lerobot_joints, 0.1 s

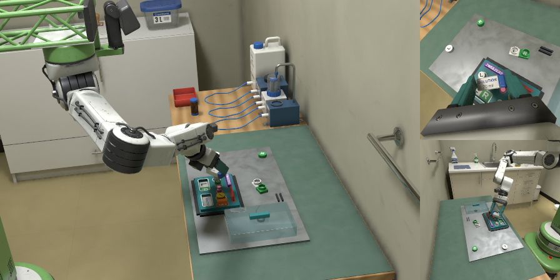R joints 72 87 -114 128 -126 35 28, 717 32 903, 47 44 -76, 68 -74 0, 63. Torso joints 434. Base. Camera 599 -1555 1861, 6 88 -47, 99 -10 -7
{"j1.pos": 71.9, "j2.pos": 87.3, "j3.pos": -114.2, "j4.pos": 128.0, "j5.pos": -126.1, "j6.pos": 35.3, "j7.pos": 28.3, "grip.pos": 67, "t1.pos": 433.9, "forward.pos": 0.0, "left.pos": 0.0, "turn_left.pos": 0.0}

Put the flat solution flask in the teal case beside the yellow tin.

{"j1.pos": 80.9, "j2.pos": 78.2, "j3.pos": -110.4, "j4.pos": 135.7, "j5.pos": -138.0, "j6.pos": 51.6, "j7.pos": 41.3, "grip.pos": 64, "t1.pos": 434.0, "forward.pos": 0.0, "left.pos": 0.0, "turn_left.pos": 0.0}
